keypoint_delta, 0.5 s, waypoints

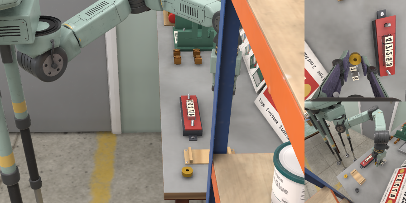R 203 740 1162, 0 100 0, -98 0 20, 28. Camera 1601, 0 54 84, 100 1 0

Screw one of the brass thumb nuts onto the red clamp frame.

R417495576489499521510499477
